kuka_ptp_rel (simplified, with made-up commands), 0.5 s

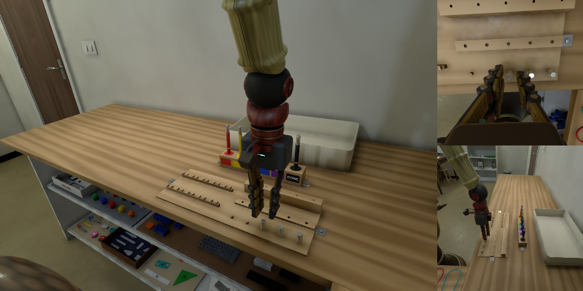R joints 17 26 37 93 1 23 -7, 535 -154 61, 1 0 -100, -19 -98 0, 22. Torso joints 293. Base. Camera 100 -235 436, 83 35 -44, 36 -93 -7

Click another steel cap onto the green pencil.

PTP_REL {A1 0.07, A2 3.30, A3 1.15, A4 -1.94, A5 0.06, A6 -2.54, A7 -0.13}
